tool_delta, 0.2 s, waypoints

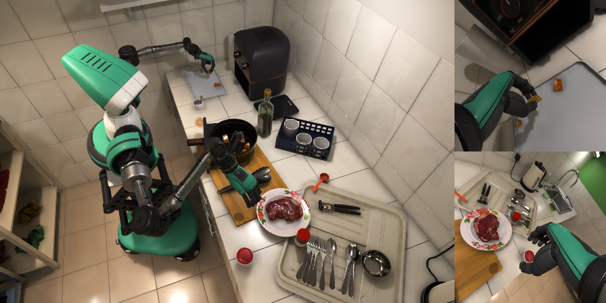R 35 860 514, -1 100 0, 81 0 -58, 54, tips 15 12 124, 21 81 126, 4 81 126, -12 82 122, -27 84 109. L -153 1044 1506, -1 100 -1, -93 -1 -36, 8, tips 15 -34 124, 24 -57 125, 6 -57 125, -10 -43 56, -22 -42 51. Base. Camera 1123, -3 77 63, 100 4 0

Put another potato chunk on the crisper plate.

R500500500t500500500i500500500r500500500l500500500 L500499493500500500492t502488497i499506498m500506497r500500500l501501501 B500500500
